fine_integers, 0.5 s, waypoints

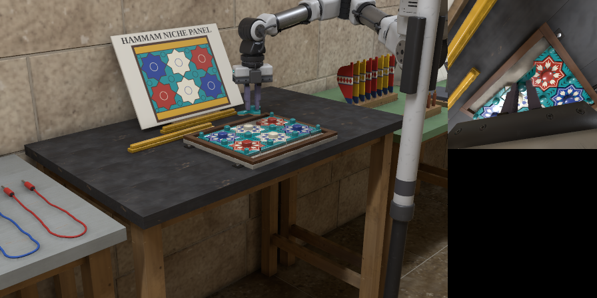R 589 295 78, 0 0 -100, -34 -94 0, 17. Base. Camera -694 1164 504, 81 -48 -34, -52 -85 -2
58854,29547,7790,-30887,5496,20,1685,0,0,0

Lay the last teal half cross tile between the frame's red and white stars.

58776,29660,6653,-30871,5500,58,1477,-4,17,1
